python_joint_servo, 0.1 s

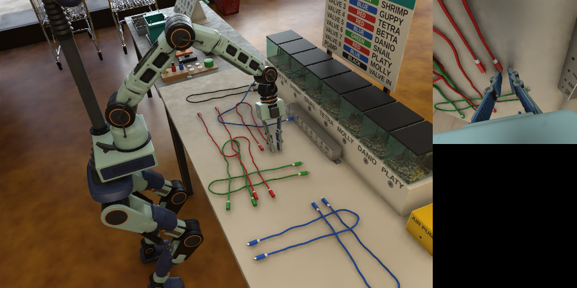R joints 15 40 6 93 -32 49 104, 549 -196 24, -2 -34 -94, 100 -6 0, 19. Torso joints 271. Base. Camera 72 -1158 929, 19 75 -63, 94 -33 -10
arm.servo_j([0.262, 0.694, 0.101, 1.629, -0.557, 0.859, 1.818])
arm.gripper.move(0.019)
torso.move(0.271)
base.move(0.000, 0.000, 0.000)

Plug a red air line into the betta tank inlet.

arm.servo_j([0.261, 0.692, 0.099, 1.632, -0.557, 0.855, 1.819])
